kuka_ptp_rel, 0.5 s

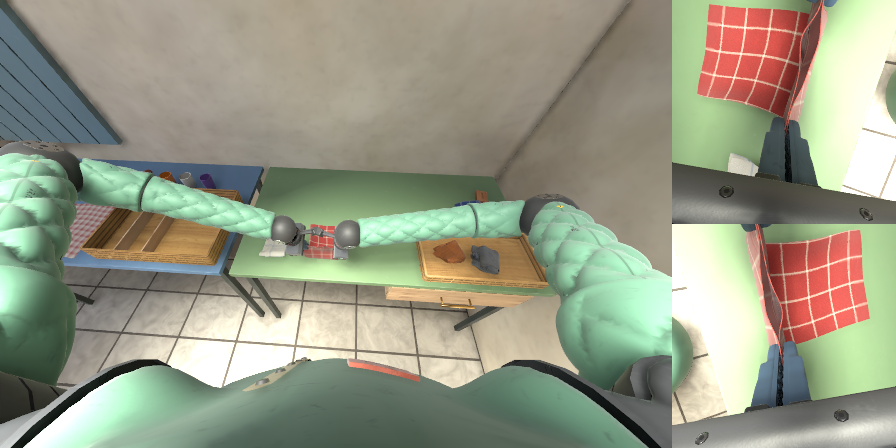R joints 62 35 -102 117 35 -67 7, 597 1 913, 32 19 -93, 95 -6 32, 2. L joints 81 43 -124 119 39 -48 5, 608 122 911, 29 -22 -93, -95 6 -31, 2. Torso joints 915. Base. Head 0 52. Camera 141 1 1667, 61 0 -79, 0 -100 0

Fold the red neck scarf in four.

R: GRIP(0.3)
L: PTP_REL {A1 -0.04, A2 -0.09, A3 0.08, A4 -0.14, A5 0.09, A6 0.02, A7 -0.07}
L: GRIP(0.2)
